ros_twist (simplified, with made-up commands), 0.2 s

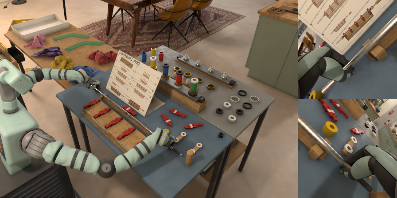R 633 -520 10, 0 0 -100, 100 -1 0, 0, tips 14 36 103, 18 43 104, 6 39 103. L 635 181 10, 0 0 -100, -100 0 0, 0, tips 13 -36 102, 18 -42 104, 4 -39 103. Base. Camera -57 -1079 1089, 53 56 -64, 73 -69 0

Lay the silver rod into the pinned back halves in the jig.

right_twist: {linear: {x: 0.000, y: 0.000, z: 0.000}, angular: {x: 0.00, y: 0.00, z: 0.00}}
right_gripper: {position: 0.000}
right_thumb: {thumb_x: 0.000, thumb_y: 0.000, thumb_z: 0.000}
right_index: {index_x: 0.000, index_y: 0.000, index_z: 0.000}
right_middle: {middle_x: 0.000, middle_y: 0.000, middle_z: 0.000}
left_twist: {linear: {x: 0.000, y: 0.000, z: 0.000}, angular: {x: 0.00, y: 0.00, z: 0.00}}
left_gripper: {position: 0.000}
left_thumb: {thumb_x: -0.004, thumb_y: 0.004, thumb_z: 0.005}
left_index: {index_x: 0.000, index_y: 0.000, index_z: 0.000}
left_middle: {middle_x: 0.000, middle_y: 0.000, middle_z: 0.000}
cmd_vel: {linear: {x: 0.000, y: 0.000}, angular: {z: 0.00}}
